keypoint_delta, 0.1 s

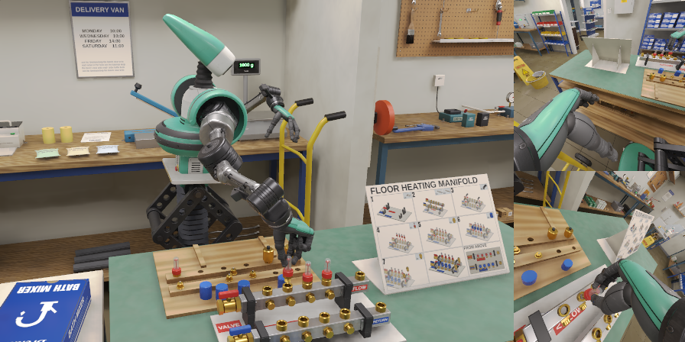R 81 555 1012, 0 100 0, 68 0 73, 8, tips 16 34 124, 23 57 125, 6 56 125, -10 42 57, -21 42 52. L 97 461 1846, -25 84 -47, -86 3 52, 96, tips 15 12 123, 21 -106 124, 4 -106 125, -13 -107 122, -28 -104 102. Base. Camera 724, 0 31 95, 100 -1 0

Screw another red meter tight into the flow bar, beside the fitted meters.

R497510502509501503498501492t501507498i499496499m500498499r500500500l500500500 L500500500 B500500500
